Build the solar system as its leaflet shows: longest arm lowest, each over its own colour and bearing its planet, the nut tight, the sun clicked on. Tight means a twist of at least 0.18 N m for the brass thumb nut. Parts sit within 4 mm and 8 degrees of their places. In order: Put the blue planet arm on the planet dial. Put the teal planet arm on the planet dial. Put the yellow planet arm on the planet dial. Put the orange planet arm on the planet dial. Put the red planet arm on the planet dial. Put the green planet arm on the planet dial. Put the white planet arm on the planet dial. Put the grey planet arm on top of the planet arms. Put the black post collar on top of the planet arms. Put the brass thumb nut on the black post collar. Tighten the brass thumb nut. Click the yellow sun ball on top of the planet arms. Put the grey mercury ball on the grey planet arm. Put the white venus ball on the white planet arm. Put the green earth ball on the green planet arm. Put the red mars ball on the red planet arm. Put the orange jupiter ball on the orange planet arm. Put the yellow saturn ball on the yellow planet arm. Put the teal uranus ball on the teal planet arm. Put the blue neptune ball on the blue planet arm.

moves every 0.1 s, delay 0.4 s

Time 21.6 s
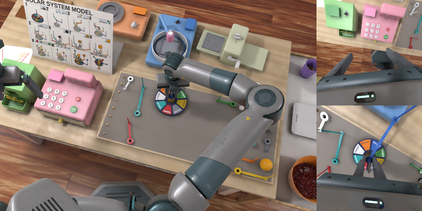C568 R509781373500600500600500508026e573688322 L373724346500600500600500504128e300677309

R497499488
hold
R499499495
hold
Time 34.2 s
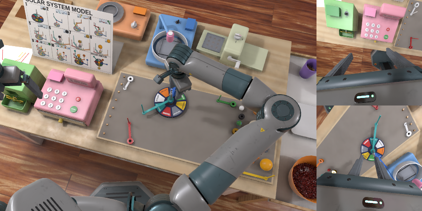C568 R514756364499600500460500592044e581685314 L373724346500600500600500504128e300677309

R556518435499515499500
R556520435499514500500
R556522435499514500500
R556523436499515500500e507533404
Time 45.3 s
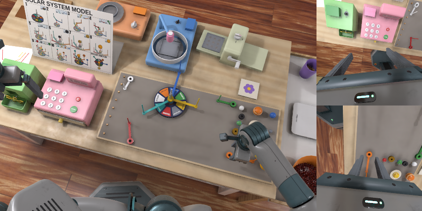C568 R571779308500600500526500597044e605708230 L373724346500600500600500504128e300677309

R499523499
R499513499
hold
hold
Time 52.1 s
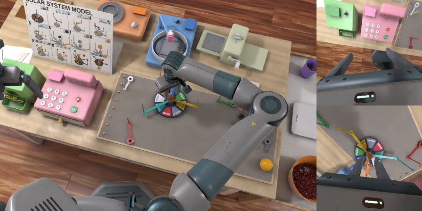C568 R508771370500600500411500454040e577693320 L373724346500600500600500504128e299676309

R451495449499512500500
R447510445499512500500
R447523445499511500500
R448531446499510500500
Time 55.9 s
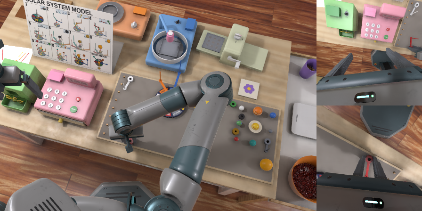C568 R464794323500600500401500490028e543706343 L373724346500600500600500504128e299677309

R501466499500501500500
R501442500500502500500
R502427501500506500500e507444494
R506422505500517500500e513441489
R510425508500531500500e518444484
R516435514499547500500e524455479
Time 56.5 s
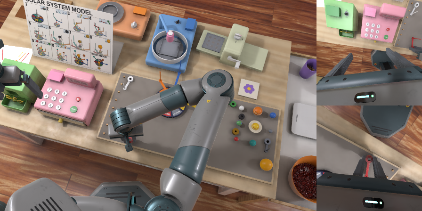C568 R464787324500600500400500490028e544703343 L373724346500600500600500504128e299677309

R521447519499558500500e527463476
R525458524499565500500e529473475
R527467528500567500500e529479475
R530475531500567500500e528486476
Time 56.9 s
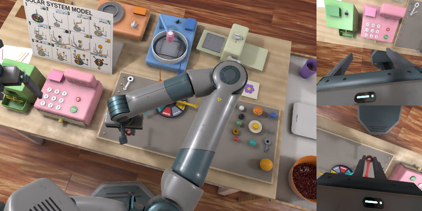C568 R466762326500600501401500513028e548684340 L373724346500600500600500504128e299676309

R533482533500567500500e526491477
R535489534500567500500e525495478
R536494535500567499500e522498481
R536499536500567499500e520500483
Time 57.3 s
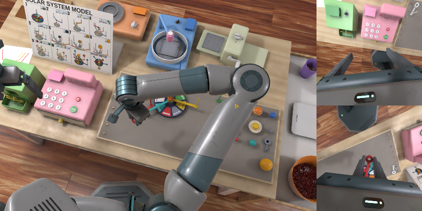C568 R473749333500600500430500571028e557672332 L373724346500600500600500504128e299676309

R536502536501567499500
R535507535501567499500
R534510533501567499500
R531512531500567500500e509505493
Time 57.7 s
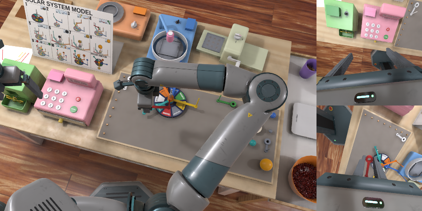C568 R486744346500600499512501599028e567670324 L373724346500600500600500504128e299676309

R529513528500567500500e506503495
R525513525501564499500
R522514521501558499500
R517515516501545499500
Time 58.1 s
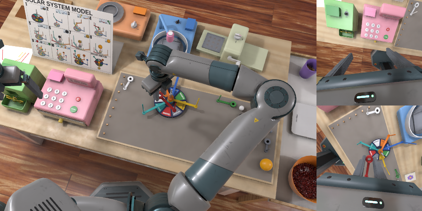C568 R498747358500600499580501560028e572672319 L373724346500600500600500504128e299676309

R512514512500531500500
R507509506500517500500
hold
hold
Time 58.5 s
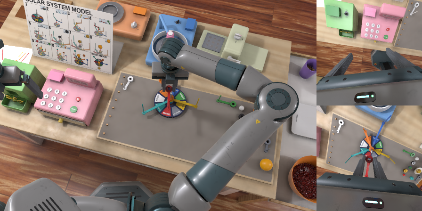C568 R506752367500600500600500491028e574673318 L373724346500600500600500504128e299676309

hold
hold
hold
hold
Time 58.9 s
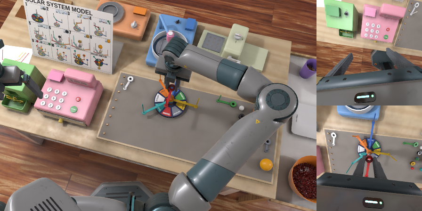C568 R509755370500600500595500470028e575675318 L373724346500600500600500504128e299676309

R499499499
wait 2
R499506499
R499514499
R499523499e498509505
R500527499e497510506
R500527499
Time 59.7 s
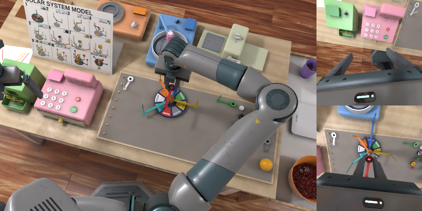C568 R508755370500600500595500470028e575675318 L373724346500600500600500504128e299676309

R500524499
R500517499501500500500
R500512499
R500512499
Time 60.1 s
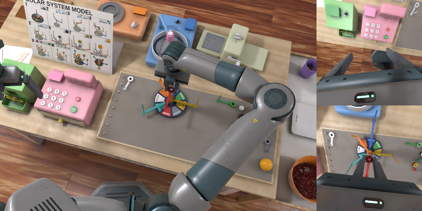C568 R508761370500600499595500470028e575677319 L373724346500600500600500504128e299676309

R500516499
R500521499
R500524499
R500519499
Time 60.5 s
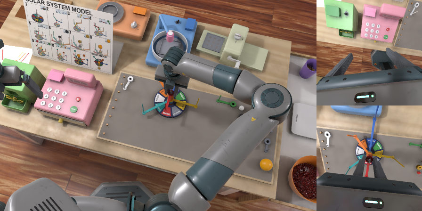C568 R508769370500600500596500470028e575680320 L373724346500600500600500504128e299676309

R500513499
hold
hold
hold
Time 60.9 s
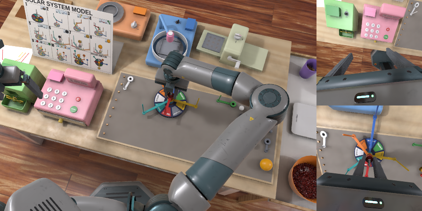C568 R508775370500600500595500470028e574684321 L373724346500600500600500504128e299676309

hold
R500500499500500500512
hold
hold
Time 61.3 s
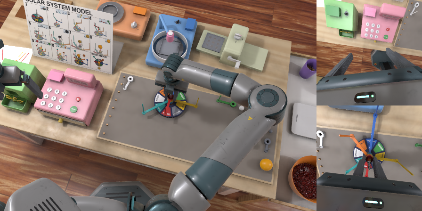C568 R508779370500600500595500470028e574686321 L373724346500600500600500504128e299676309

hold
hold
hold
R499484499
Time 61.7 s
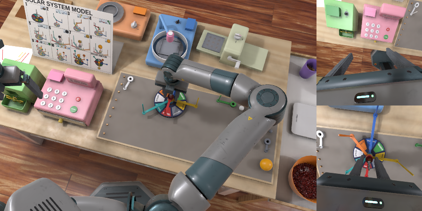C568 R508779370500600500595500470040e574686321 L373724346500600500600500504128e299676309

R500467499e499483497
R500448500500499500500e501474493
R504440499500496500500e502471490
R515443498500486500500e508479485
R530452497500474500500
R550467497500463500500
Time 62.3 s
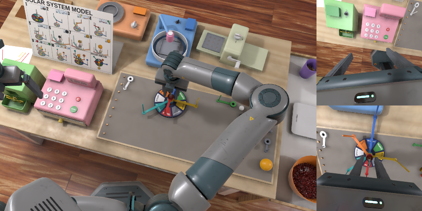C568 R508773370500600500595500470040e574684321 L373724346500600500600500504128e299676309

R565480497500456500500
R576494496500453499500e532514460
R581505496500453499504e530518460
R583514495500454499500e527520461
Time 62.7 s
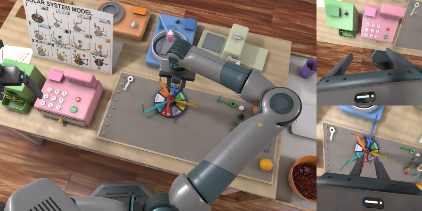C568 R514754369500600501599500489040e578676315 L373724346500600500600500504128e299676309

R583521496500456499500e523522465
R580529495500455499500
R577536496500454499500
R568543496500456499500
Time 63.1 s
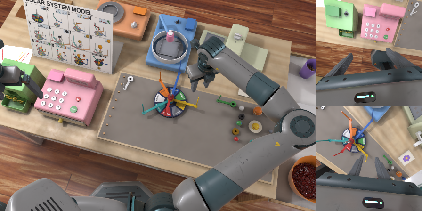C568 R540753369499600500591501542044e589680301 L373724346500600500600500504128e299676309

R557548497501460499500
R538544497501471499500
R522536498501483499500
R509522499
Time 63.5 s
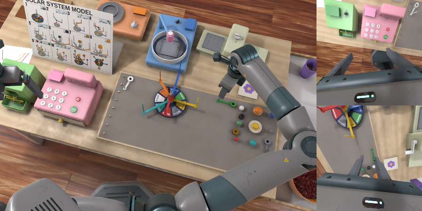C568 R567763367499600499557501582044e597688289 L373724346500600500600500504128e299676309

R502510500501498499500
hold
hold
hold
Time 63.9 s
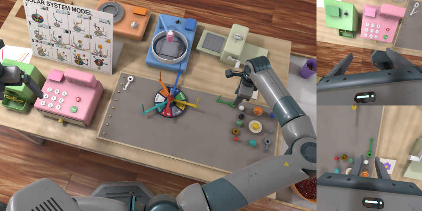C568 R580778367499600499528501596044e599694285 L373724346500600500600500504128e299676309

hold
hold
hold
R498498499
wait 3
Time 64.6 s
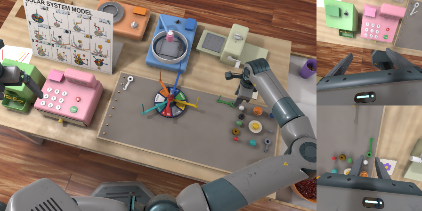C568 R581779367500600500527500596044e599695285 L373724346500600500600500504128e299676309

R499507500
R499517500e497500507
R500529499
R500534499500501500500
R500531498
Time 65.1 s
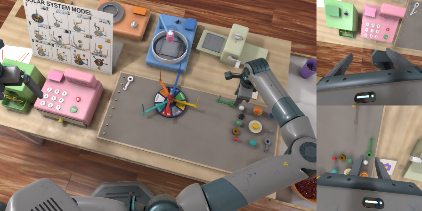C568 R580779367500600500527500596044e599695285 L373724346500600500600500504128e299676309

R499523499
R499513499
hold
hold
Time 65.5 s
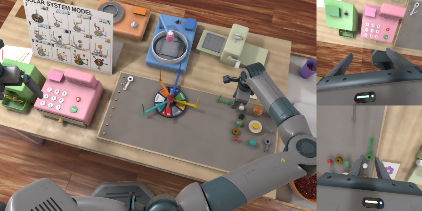C568 R581789367500600500527500596044e598696287 L373724346500600500600500504128e299676309

hold
R499498499500500500460
R499498499500500500460
R499498499500500499460
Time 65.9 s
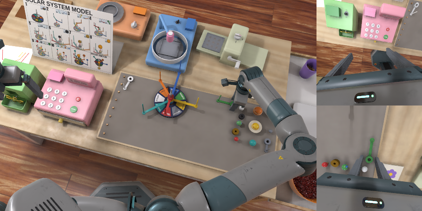C568 R580794367500600500528500596044e598697288 L373724346500600500600500504128e299676309

R500498499500500499490
R500498499500500500490
R500499499500500500490
R499499499
hold
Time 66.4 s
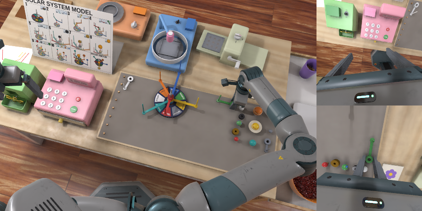C568 R580794367500600500528500596028e598697288 L373724346500600500600500504128e299676309

hold
hold
hold
hold
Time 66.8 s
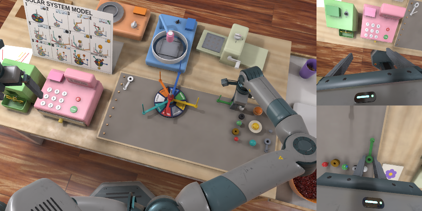C568 R581794367500600500528500596028e597697289 L373724346500600500600500504128e299676309

R499485499
R498469499500503500500
R491450500500511500500
R483440499500522500500
R470437501500536500500e498481502
R460441501500546500500e494480511
R449448501499552500500e491479517
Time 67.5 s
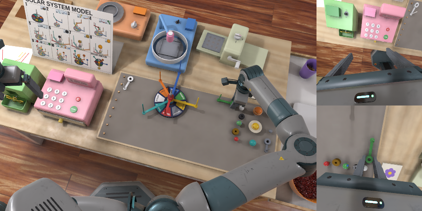C568 R580790367500600500528500596028e598697287 L373724346500600500600500504128e299676309

R443455501499554501500e488479522
R438462501499554501500
R436468501500553501500
R434474501500552501500
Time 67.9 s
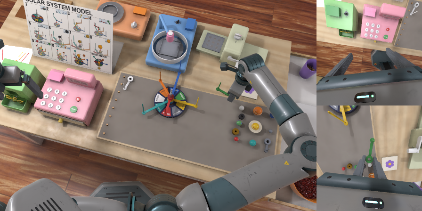C568 R572770368500600501560499580028e598691286 L373723346500600500600500504128e299676309

R433479501500552501500e477478533
R433483501499553501500
R435489501499554501500
R437493501500556500500
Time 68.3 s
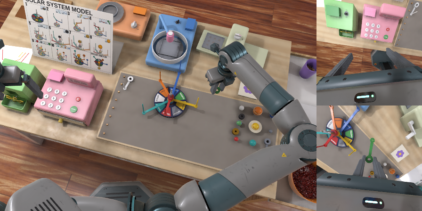C568 R552757368500600500596500529028e594684294 L373724346500600500600500504128e299676309

R443499501500555500500
R450504501500552500500e472487530
R462509501500542501500
R474513500500529501500
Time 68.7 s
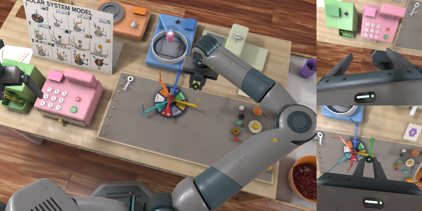C568 R530751369500600500594500467028e586677305 L373724346500600500600500504128e299676309

R486512499500516501500
R494507499
R498502499
hold
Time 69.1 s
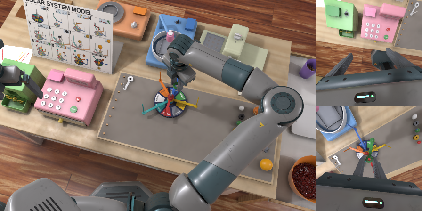C568 R512752370501600500559499419028e576672316 L373724346500600500600500504128e299676309

hold
hold
hold
hold
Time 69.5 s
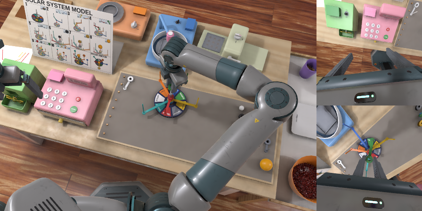C568 R508755370500600500547500412028e574673318 L373724346500600500600500504128e299676309

R501500498
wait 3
R500507499
R500516499
R500526499
R500530499
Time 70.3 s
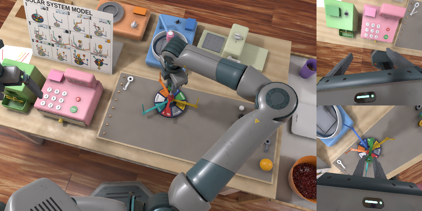C568 R508755370500600500547500412028e574673318 L373724346500600500600500504128e299676309

R500528499
R500522499
R500516499
R500512499e497504504
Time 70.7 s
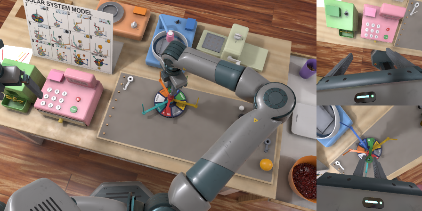C568 R508761370500600499547499412028e574675318 L373724346500600500600500504128e299676309

R500516499e496505505
R500520499
R500520499
R500514499
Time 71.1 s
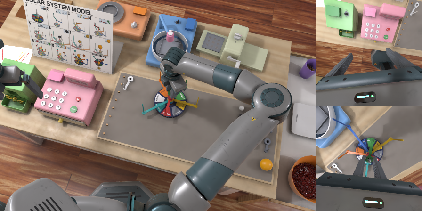C568 R508769370500600499547500412028e574680320 L373724346500600500600500504128e299676309

hold
hold
hold
hold
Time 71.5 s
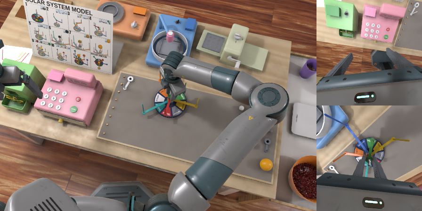C568 R508775370500600499547500412028e574682321 L373724346500600500600500504128e299676309

R500501499500501500512
hold
R500500500
hold
R500498499
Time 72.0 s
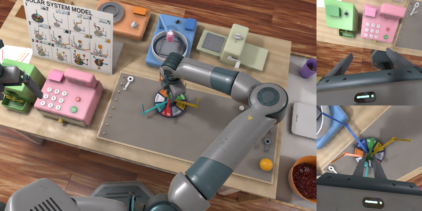C568 R508776370500600500547500412028e574682321 L373724346500600500600500504128e299676309

hold
hold
R500483499
R500467500500498500500
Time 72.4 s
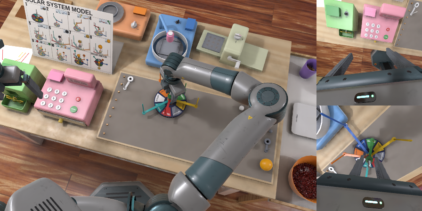C568 R508777370500600500546500411040e574683321 L373724346500600500600500504128e299676309

R498452501501493500500
R496448501500485500500
R491452504500469500500e492479502
R486459507500453500500e488484507
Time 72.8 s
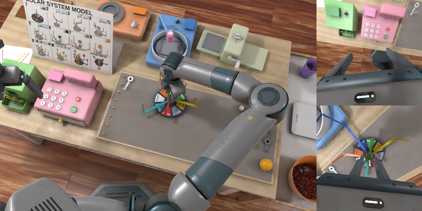C568 R509774370500600500546500411040e574682321 L373724346500600500600500504128e299676309

R481470510500440500500e483489513
R479480511500435499500e481495516
R477487514500433500500e479500519
R474493514500432500497e477503521
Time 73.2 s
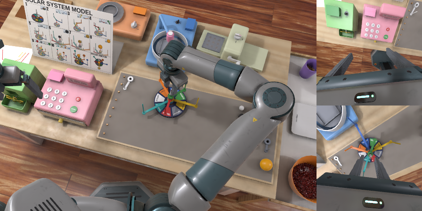C568 R507758371500600500565500424040e574676319 L373724346500600500600500504128e299676309

R471499516500432500500e475506523
R470503517501432500500e473509524
R469508518501432500500e472511524
R468511518501432500500e472514523
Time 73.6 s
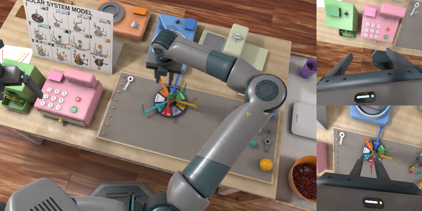C568 R500751375500600500600500490039e568673324 L373724346500600500600500504128e299676309

R468515519501432500500e469516524
R467517519501432500500e467518524
R468519519500432500500e468519522
R468521518500432501500e467519521
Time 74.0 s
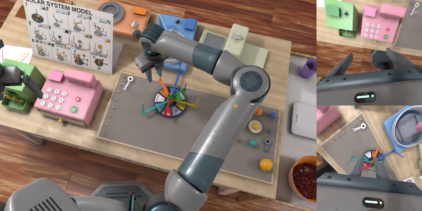C568 R489752381500600500576500565037e559675331 L373724346500600500600500504128e299676309

R470523517500432501500
R472524516501432501500
R474525515501432500500
R476525514501433500500
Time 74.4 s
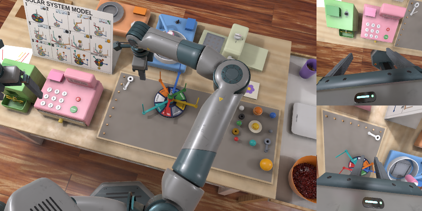C568 R478758388501600499505501600037e549680339 L373724346500600500600500504128e299676309

R478526512501436500500
R481527510501442500500
R486526508501455501500
R490523505501470501500
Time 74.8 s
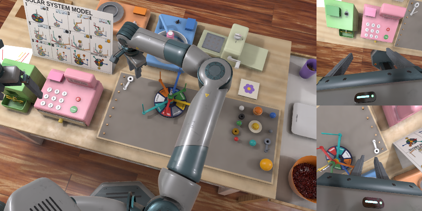C568 R468767394500600499432501573037e539687345 L373724346500600500600500504128e299676309

R496515503501484500500
hold
hold
hold
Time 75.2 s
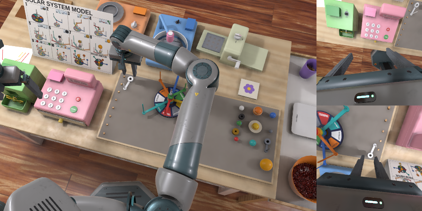C568 R462776398500600499401500517037e531695348 L373724346500600500600500504128e299676309

R500508498500500500497
R500518499500500500497e496509501
R500530498e495516501
R500534499e493519502
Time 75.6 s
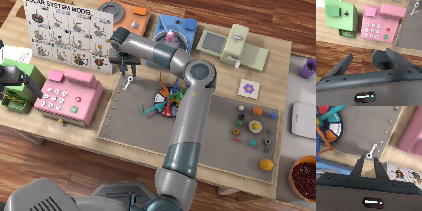C568 R461779398500600500400500508037e529697349 L373724346500600500600500504128e299676309

R500531499e496519500
R501524499e495517501
R501512499e496509501
hold
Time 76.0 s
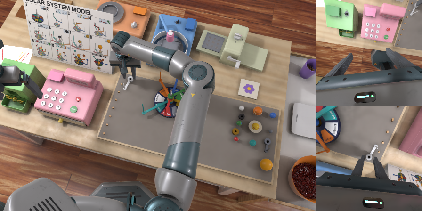C568 R461786398501600500400501507034e528699349 L373724346500600500600500504128e299676309

hold
hold
R501499499500500501466
hold
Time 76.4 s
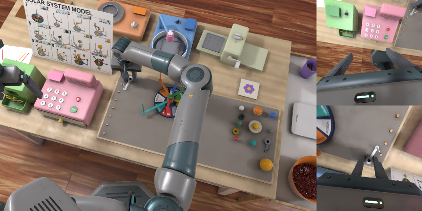C568 R461794398501600500400501508034e527705349 L373724346500600500600500504128e299676309

hold
hold
hold
hold
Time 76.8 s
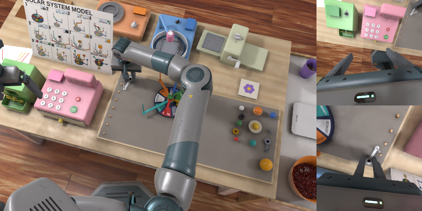C568 R461794398500600500400500508026e527705349 L373724346500600500600500504128e299676309

R501486499500501500500
R502471498500503500500
R509453494500511500500
R519444488500521500500
R532441479500533500500
R543443472499540500500
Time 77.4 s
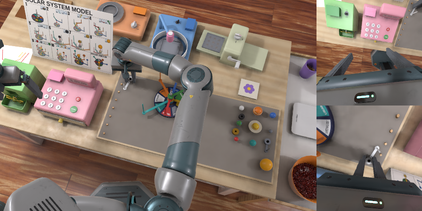C568 R461793398500600500400500508026e528705349 L373724346500600500600500504128e299676309

R553449466499544500500e552468474
R558455463498545500500e556472468
R562462461499546500500e559477462
R563468459499547500500e558482458
